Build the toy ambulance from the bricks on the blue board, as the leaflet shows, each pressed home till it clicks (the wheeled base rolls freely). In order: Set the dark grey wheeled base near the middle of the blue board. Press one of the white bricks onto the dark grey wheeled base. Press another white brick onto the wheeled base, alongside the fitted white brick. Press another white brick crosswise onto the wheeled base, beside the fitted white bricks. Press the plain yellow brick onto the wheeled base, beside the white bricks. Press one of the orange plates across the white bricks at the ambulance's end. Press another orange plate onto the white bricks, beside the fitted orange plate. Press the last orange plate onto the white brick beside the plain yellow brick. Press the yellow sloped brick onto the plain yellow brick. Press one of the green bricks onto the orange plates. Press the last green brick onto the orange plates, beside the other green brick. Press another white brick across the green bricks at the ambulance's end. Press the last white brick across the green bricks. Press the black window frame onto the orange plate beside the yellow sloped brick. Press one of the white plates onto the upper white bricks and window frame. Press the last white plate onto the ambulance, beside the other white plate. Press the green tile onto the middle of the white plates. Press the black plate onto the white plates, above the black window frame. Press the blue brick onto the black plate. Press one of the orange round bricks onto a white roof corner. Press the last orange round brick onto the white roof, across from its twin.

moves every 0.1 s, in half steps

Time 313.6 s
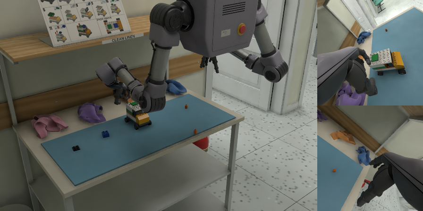C527 R571677715500600500440500580096t515488623i526605624m505606625r484606622l460602603e637652638 L451700653500600500455501410026t515481609i523425610m505456574r489460566l473462559e492661577

L432510427502460500500
L430512427500460500500
L429514429502460500500
L427516428502460500500
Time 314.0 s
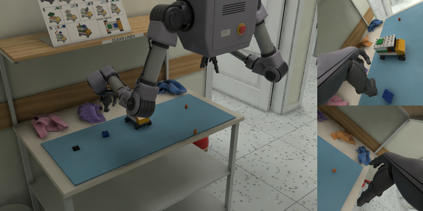C527 R571677715500600500440500580096t515488623i526605624m505606625r484606622l460602603e637652638 L436702638500600501483501402027t515482609i523425610m505456574r489460566l473462559e482655555

L430518427502460500500
L430518427500460500500
L431520429502460500500
L430522427502460500500
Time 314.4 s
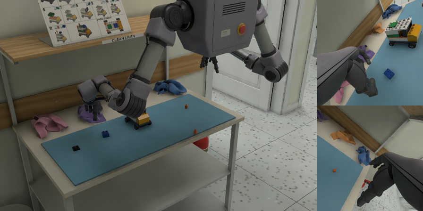C527 R571677715500600500440500580096t515488623i526605624m505606625r484606622l460602603e637652638 L423706625501600502508502400027t515482609i523425610m505456574r489460566l473462559e474645539

L432522427502460502500
L430524427500460502500
L430528427500460502500
L431530431500460502500
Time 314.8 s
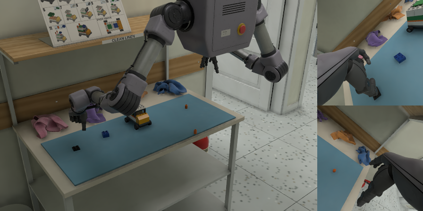C527 R571677715500600500440500580096t515488623i526605624m505606625r484606622l460602603e637652638 L407711609500600502538502408027t515482609i523425610m505456574r489460566l473462559e469637531

L435534432500462502500
L442536439500466502500
L452536449500474502500
L471534470500482500500
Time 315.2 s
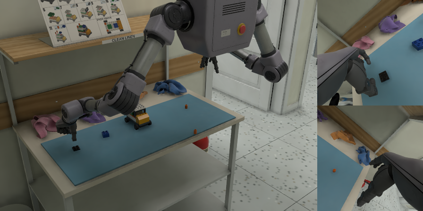C527 R571677715500600500440500580096t515488623i526605624m505606625r484606622l460602603e637652637 L396718597499600503557503418027t515482609i523425610m505456574r489460566l473462559e468636530

L485528483500490500500
L493518495
L498506498
hold
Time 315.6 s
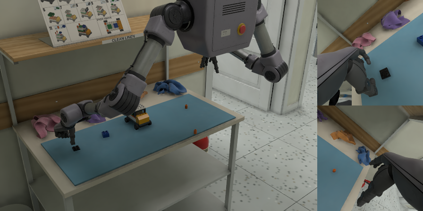C527 R571677715500600500440500580096t515488623i526605624m505606625r484606622l460602603e637652637 L395721596499600503560503420027t515482609i523425610m505456574r489460566l473462559e469638533

hold
L511510508
L520522516
L523534518
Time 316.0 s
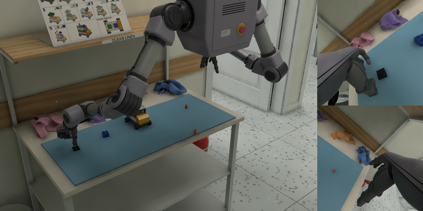C527 R571677715500600500440500580096t515488623i526605624m505606625r484606622l460602603e637652637 L396723597499600503560503420027t515482609i523425610m505456574r489460566l473462559e471640534

L518542515
L508544510
L505544505
L502536500
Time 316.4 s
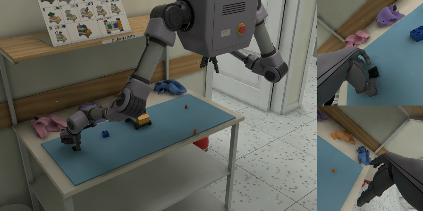C527 R571677715500600500440500580096t515488623i526605624m505606625r484606622l460602603e637652637 L399733599499600503560503420027t515482609i523425610m505456574r489460566l473462559e474646540

L500528500
L500516500
L500506500
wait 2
L500500500t500495501i499503500
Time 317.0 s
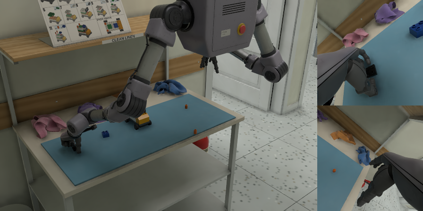C527 R571677715500600500440500580096t515488623i526605624m505606625r484606622l460602603e637652637 L399735599499600502560503420027t515482608i523425610m505456574r489460566l473462559e474647543

L500496500t500492501i499507500
Lt500488500i499510500
Lt500490500i499511500
Lt500495500i499505500
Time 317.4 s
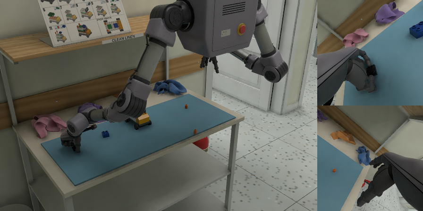C527 R571677715500600500440500580096t515488623i526605624m505606625r484606622l460602603e637652637 L399735599499600503560503420014t515474609i523433610m505456574r489460566l473462559e474647543

Lt501504499i500501499
Lt501502498i500503497m500500497r500500497l500500498
Lt501501498
Lt500496499i499504499m500500497r500500497l500500497
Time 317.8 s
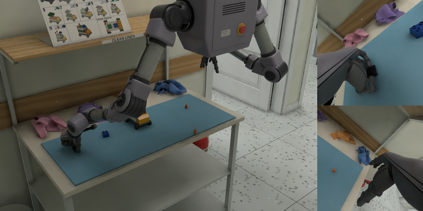C527 R571677715500600500440500580096t515488623i526605624m505606625r484606622l460602603e637652637 L399735599499600503560503420016t516476608i523435609m505456572r489460564l473462558e474647543

Lm500500497r500500497
Lm500500497l500500498
L500498500m500500497r500500497l500500498
L500486502m500500497r500499498
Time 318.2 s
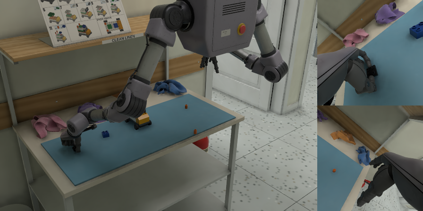C527 R571677715500600500440500580096t515488623i526605624m505606625r484606622l460602603e637652637 L399734599499600503560503420015t515475608i523435610m505456568r489460561l473462555e474647542

L503468509t500495499i499505499r500499498l500499498
L512446524500498498500i500506498m500500497r500499498
L525436541501496496500
L537430557503494496500t501494498m500499498r500499498l500499498
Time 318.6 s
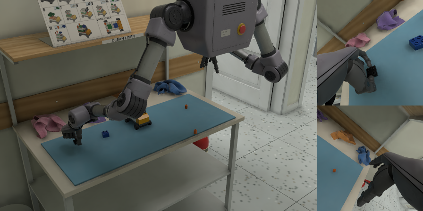C527 R571677715500600500440500580096t515488623i526605624m505606625r484606622l460602603e637652638 L401725604500600503561502421015t515475609i523435610m505456565r488459558l473461554e475645538

L545430569503492494500
L548436573503490494500
L549438580503490494500t501495498m500500499r500499499l500499499
L551444580503492494500
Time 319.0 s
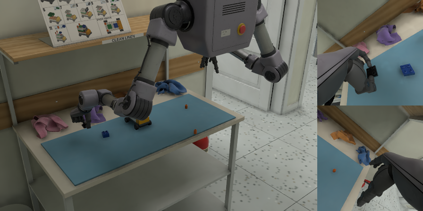C527 R571677715500600500440500580096t515488623i526605624m505606625r484606622l460602603e637652637 L411711619503600505566502425015t515475609i523435610m505455564r488458557l472460552e481649540

L551450578503492492500
L546460571503492494500
L538472562503494494500
L528486546503496496500
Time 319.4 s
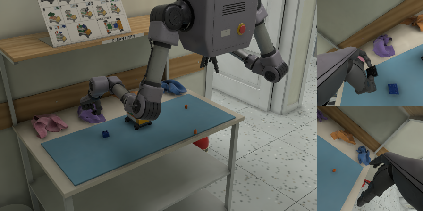C527 R571677715501600500440500580096t515488623i526605624m505606625r484606622l460602603e637652637 L421703633506600507570501429015t515475609i523435610m505455563r488457556l472460551e488656551

L519500528
L512504514500498498500
hold
hold
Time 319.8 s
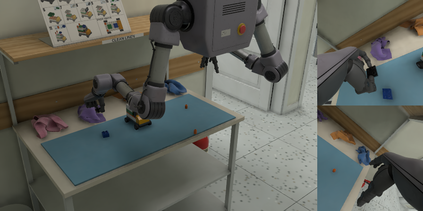C527 R571677715500600500440500580096t515488623i526605624m505606625r484606622l460602603e637652637 L424703637507599508571500430015t515475609i523435610m505455563r488457556l472460551e492658556

hold
hold
hold
B499497500
B497487500
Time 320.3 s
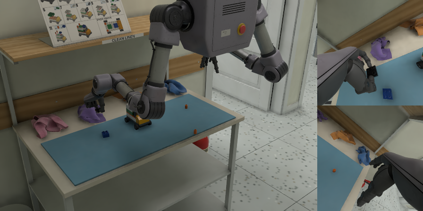C527 R571677715500600500440500580096t515488623i526605624m505606625r484606622l460602603e637652638 L423702637507599508571500430015t515475609i523435610m505455563r488457556l472460551e492658556

B493473500
B489459500
B487449501
B485442501
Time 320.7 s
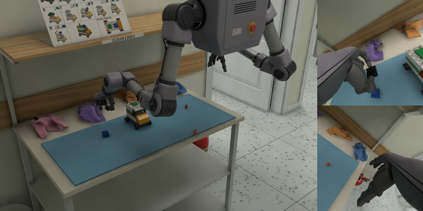C527 R585677721501600500440501580096t515488623i526605624m505606625r484606622l460602603e651652643 L438703643508599508571500430015t515475609i523435610m505455563r488457556l472460551e506658562

B484438501
B484438500
B486445500
B488453500
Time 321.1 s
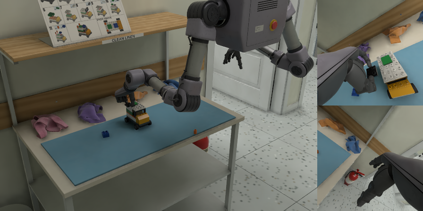C527 R609677731501600500440500580096t515488623i526605624m505606625r484606622l460602603e675652653 L462703653508599508572500430015t515475609i523435610m505455563r488457556l472460551e530658572

B491465501
B494477501
hold
hold
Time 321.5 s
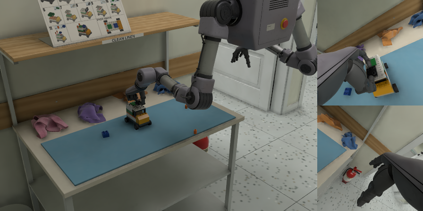C527 R619677735501600500440500580096t515488623i526605624m505606625r484606622l460602603e685652658 L472703657508599508572500430015t515475609i523435610m505455563r488457556l472460551e540658576

hold
hold
hold
hold
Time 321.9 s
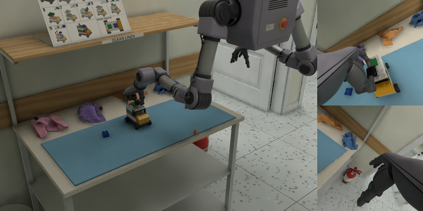C527 R618677735500600500440500580096t515488623i526605624m505606625r484606622l460602603e684652658 L471703657507599508572500430015t515475609i523435610m505455563r488457556l472460551e539658576

hold
L504506501500502498500
L506514503503504496500
L504518503503504496500
